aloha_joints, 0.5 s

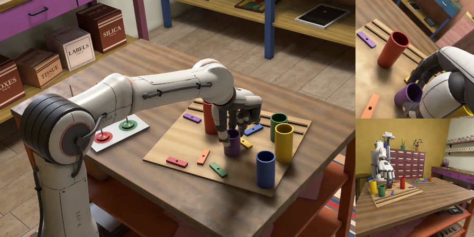R joints 8 1 110 3 39 -32, 622 -33 68, 0 0 -100, 100 9 0, 38, tips 21 37 176, 34 96 178, 8 96 177, -14 57 87, -30 57 78. Torso joints 351. Base. Camera -312 -599 902, 64 51 -57, 57 -82 -10
[0.132, 0.014, 1.919, 0.049, 0.686, -0.551, 0.28, 0.021, 0.037, 0.176, 0.034, 0.096, 0.178, 0.008, 0.096, 0.177, -0.014, 0.057, 0.087, -0.030, 0.057, 0.078, 0.351, 0.000, 0.000, 0.000]

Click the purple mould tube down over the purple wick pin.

[0.125, 0.004, 1.893, 0.020, 0.726, -0.537, 0.17, 0.024, 0.070, 0.165, 0.032, 0.077, 0.173, 0.008, 0.080, 0.171, -0.015, 0.058, 0.080, -0.030, 0.059, 0.073, 0.351, 0.000, 0.000, 0.000]
